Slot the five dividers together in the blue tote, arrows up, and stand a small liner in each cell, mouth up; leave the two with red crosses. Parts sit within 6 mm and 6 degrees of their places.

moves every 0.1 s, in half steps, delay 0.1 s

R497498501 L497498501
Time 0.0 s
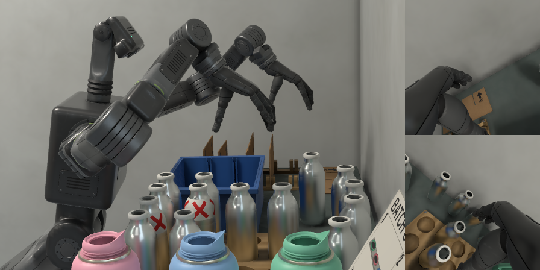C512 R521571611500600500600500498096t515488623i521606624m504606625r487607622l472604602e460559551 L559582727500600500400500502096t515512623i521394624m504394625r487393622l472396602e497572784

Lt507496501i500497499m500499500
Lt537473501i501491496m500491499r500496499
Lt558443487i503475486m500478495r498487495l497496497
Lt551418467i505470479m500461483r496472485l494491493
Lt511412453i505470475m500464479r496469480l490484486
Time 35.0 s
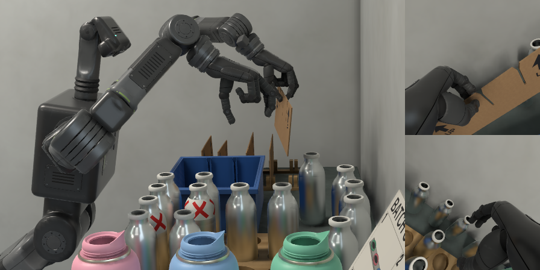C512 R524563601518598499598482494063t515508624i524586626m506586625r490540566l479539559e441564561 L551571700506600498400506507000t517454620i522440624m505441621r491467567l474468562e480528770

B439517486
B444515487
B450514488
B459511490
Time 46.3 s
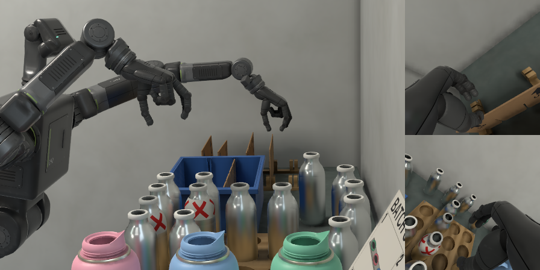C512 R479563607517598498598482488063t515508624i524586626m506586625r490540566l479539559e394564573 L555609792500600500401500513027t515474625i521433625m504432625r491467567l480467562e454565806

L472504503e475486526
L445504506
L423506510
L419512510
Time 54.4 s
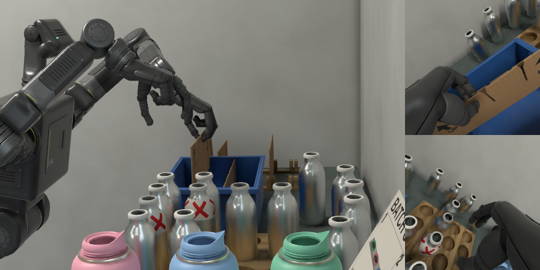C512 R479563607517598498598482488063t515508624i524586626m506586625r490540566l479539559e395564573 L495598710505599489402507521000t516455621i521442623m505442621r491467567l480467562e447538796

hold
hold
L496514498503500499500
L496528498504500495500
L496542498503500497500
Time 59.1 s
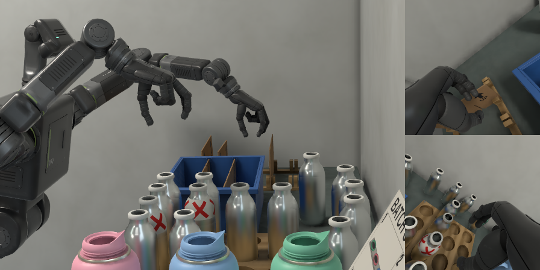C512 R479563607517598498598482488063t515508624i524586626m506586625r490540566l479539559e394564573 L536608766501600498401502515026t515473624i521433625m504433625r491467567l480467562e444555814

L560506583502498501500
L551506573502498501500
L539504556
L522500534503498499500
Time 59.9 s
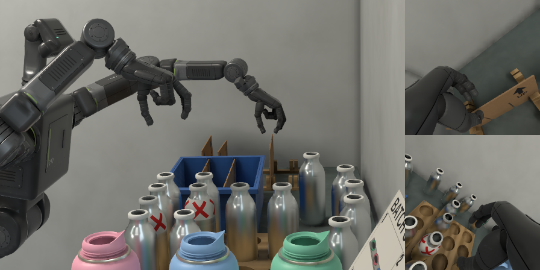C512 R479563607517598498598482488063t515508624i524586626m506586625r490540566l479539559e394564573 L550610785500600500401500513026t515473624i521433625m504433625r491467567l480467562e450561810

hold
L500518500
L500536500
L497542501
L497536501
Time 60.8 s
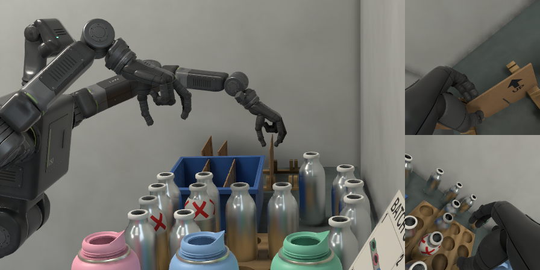C512 R479563608517598498598483488063t515508624i524586626m506586625r490540566l479539559e394564573 L550621786500600500401500513026t515473624i521433625m504433625r491467567l480467562e451565811

L497498501
hold
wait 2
Lt499494500i501503500m499503501
Lt500487497i501506499m500506498
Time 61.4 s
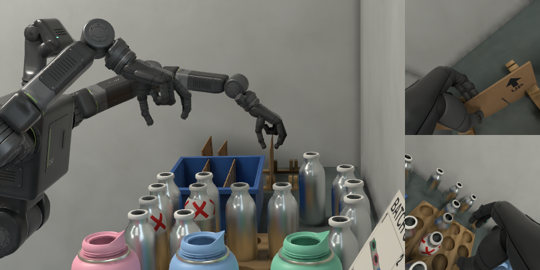C512 R479563607517598498598482488063t515508624i524586626m506586625r490540566l479539559e394564573 L550623786500600500401500513026t515473624i521433625m504433625r491467567l480467562e451565811

hold
Lt502488497i500506498m500506498
Lt502490497i499506498m500505498
Lt502491498i499506498m500505497
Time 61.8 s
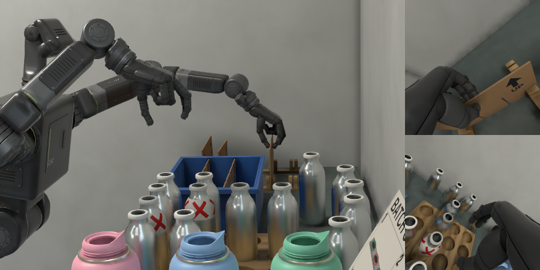C512 R479563607517598498598482488063t515508624i524586626m506586625r490540566l479539559e394564573 L550623786500600500401500513004t516459622i522440624m504440623r491467567l480467562e451565811

Lt501491497i499506498m500505497
Lt501491497m500505497
Lt501490496
Lt502489495
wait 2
L497470501m501505497
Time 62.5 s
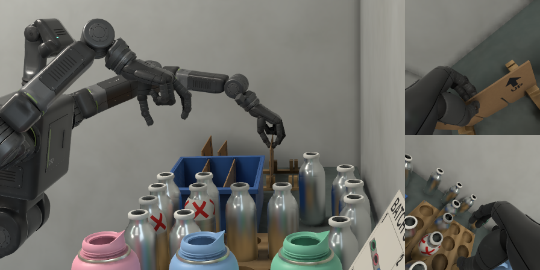C512 R479563607517598498598483488063t515508624i524586626m506586625r490540566l479539559e394564573 L550623785500600500401500513000t516455621i521442623m504442622r491467567l480467562e451565811

L497442501
L498420499
L498414499
L498398499e502464481
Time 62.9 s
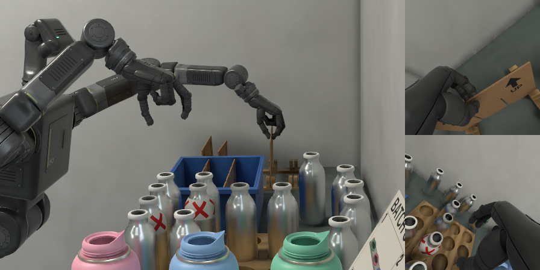C512 R479563608517598498598482488063t515508624i524586626m506586625r490540566l479539559e394564573 L550613786500600500401500513000t517455621i521441623m505442621r491467567l480467562e450562810

L497390497e505458474
L490394483500506500500e500462476
L480414465500512500500e502470481
L471444446500524500500e495478491
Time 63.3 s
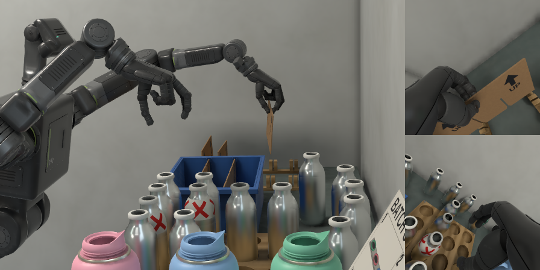C512 R479563607517598498598483488063t515508624i524586626m506586625r490540566l479539559e394564573 L549591784500600500401500515000t517455621i521441623m505442621r491467567l480467562e450555806

L465470430500534500500e495486498
L460490421500538500500e497498503
L457496413498538499500e498502504
L456500411497540501500e503502497
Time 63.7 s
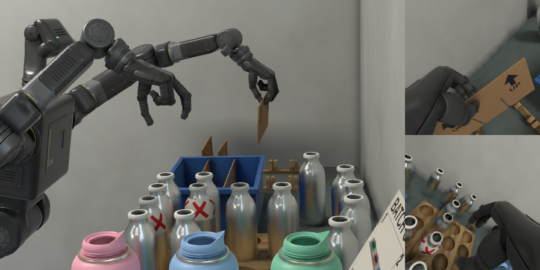C512 R479563607517598498598483488063t515508624i524586626m506586625r490540566l479539559e394564573 L543584770500600500407500536000t517455621i521441623m505442621r491467567l480467562e449551806

L455498413499540502500e506502492
L455498413500538500500e510500487
L454498410500538500500e512500483
L456498411497540501500e516502479
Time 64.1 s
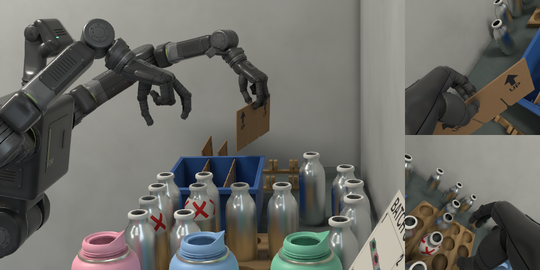C512 R479563607517598498598483488063t515508624i524586626m506586625r490540566l479539559e394564573 L534584751500600500421500561000t517455621i521441623m505442621r491467567l480467562e450551805

L456498411497540501500e518504475
L457500413498540499500e522506470
L457498413500538500500e522502464
L456498411499538502500e522502460
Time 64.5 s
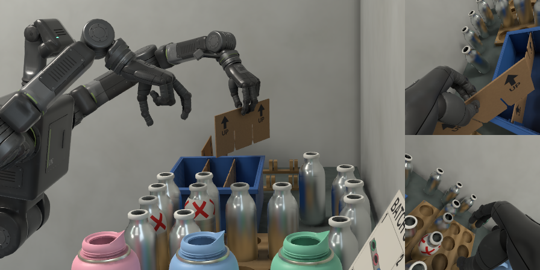C512 R479563607517598498598483488063t515508624i524586626m506586625r490540566l479539559e394564573 L525584732500600499442501582000t517455621i521441623m505442621r491467567l480467562e453552800

L454496410497540501500e521502457
L455500413498540499500
L457498413498538499500
L457496413500538500500
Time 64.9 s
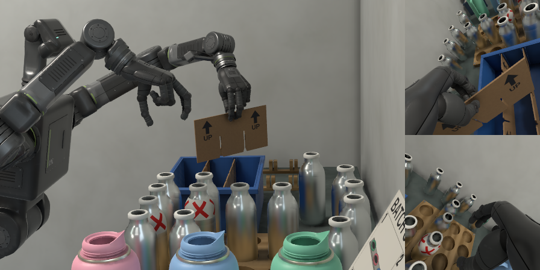C512 R479563607517598498598483488063t515508624i524586626m506586625r490540566l479539559e394564573 L517584715499600499464501593000t517455621i521441623m505442621r491467567l480467562e458552791

L456498415500538500500e524502432
L456498415498540499500e520502430
L459498421497538501500e518508429
L467498435497530501500e515508437
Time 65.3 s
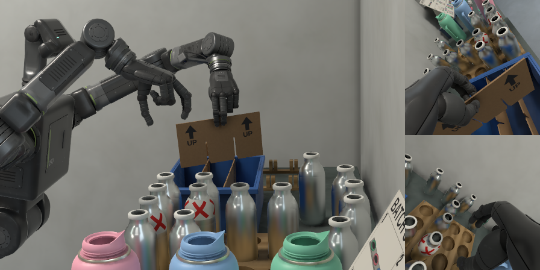C512 R479563607517598498598482488063t515508624i524586626m506586625r490540566l479539559e394564573 L507584693500600499496501600000t517455621i521441623m505442621r491467567l480467562e462553777

L474500449500522500500
L483496475
L492500494498504499500
hold
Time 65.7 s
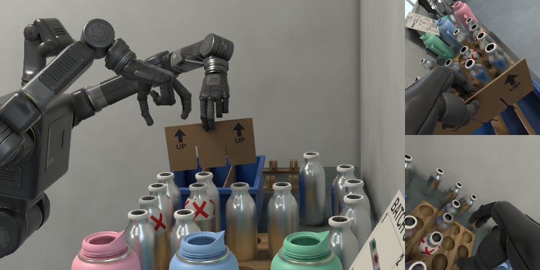C512 R479563607517598498598482488063t515508624i524586626m506586625r490540566l479539559e394564573 L502584682499600499513501599000t517455621i521441623m505442621r491467567l480467562e464554767

hold
L499504502493508501500
L497510503488516501500
L498514505488516501500
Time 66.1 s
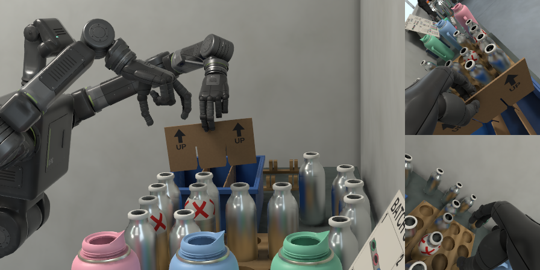C512 R479563607517598498598482488063t515508624i524586626m506586625r490540566l479539559e394564573 L502584682499600496516504599000t517455621i521441623m505442621r491467567l480467562e465555768

L498512505491512500500
L497516503
L495518502
L495518502
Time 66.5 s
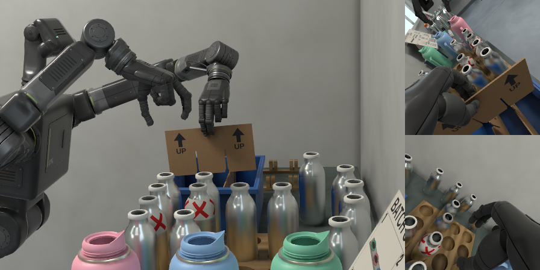C512 R479563607517598498598483488063t515508624i524586626m506586625r490540566l479539559e394564573 L501588682498599490525510596000t517455621i521441623m505442621r491467567l480467562e466560769

L495516502
L497516503501500503500
L498514504
L499514502500500504500
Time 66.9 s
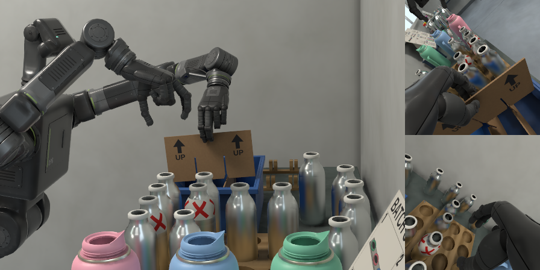C512 R479563607517598498598482488063t515508624i524586626m506586625r490540566l479539559e394564573 L501592682497600490524510596000t517455621i521441623m505442621r491467567l480467562e467562770

L501514503500500504500e503504493
L504514502500500504500
L504516502500500504500
L504518502500500504500
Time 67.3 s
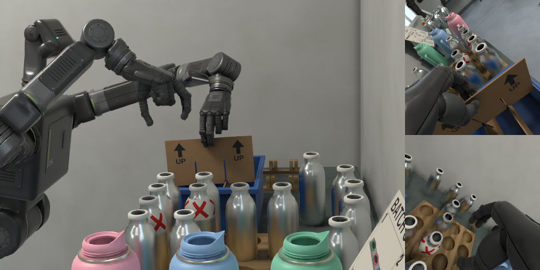C512 R479563607517598498598483488063t515508624i524586626m506586625r490540566l479539559e395564573 L501595682494599491524510596000t517455621i521441623m505442621r491467567l480467562e467564769

L504516502500500504500
L502510501501500503500
hold
hold
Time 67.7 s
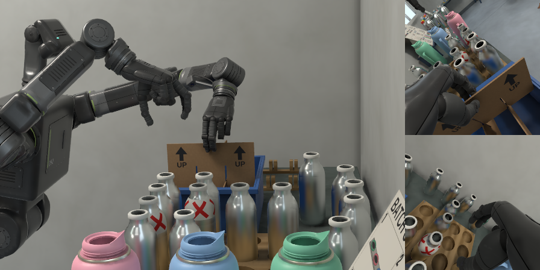C512 R479563607517598498598482488063t515508624i524586626m506586625r490540566l479539559e395564573 L502598682491599491524511597000t517455621i521441623m505442621r491467567l480467562e468566768

hold
L498512504500502500500
L498526504
L499540502500502500500
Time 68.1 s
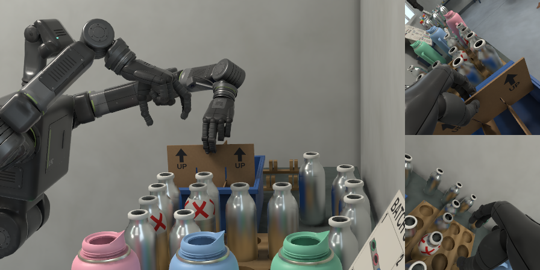C512 R479563607517598498598482488063t515508624i524586626m506586625r490540566l479539559e395564573 L502600682491599491525511596000t517455621i521441623m505442621r491467567l480467562e468566768

L499546502
L498552504e502522505
L498554504
L498556504
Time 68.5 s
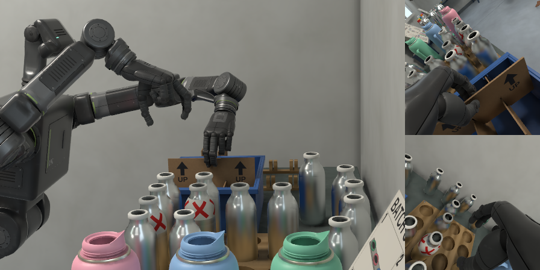C512 R479563607517598498598482488063t515508624i524586626m506586625r490540566l479539559e394564573 L502610682491599491525511596000t517454621i521441623m505442621r491467567l480467562e469571769

L499558502
L499550502
L500540500
L500532500
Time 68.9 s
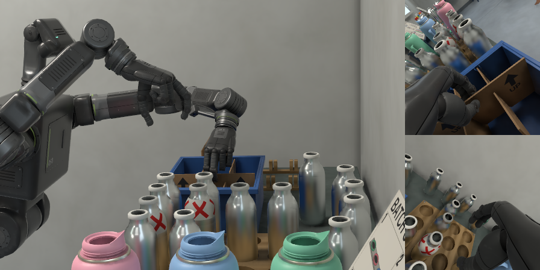C512 R479563607517598498598483488063t515508624i524586626m506586625r490540566l479539559e394564573 L502620682490599491525511596000t517455621i521441623m505442621r491467567l480467562e469577770

L497526501
L497516501
hold
hold
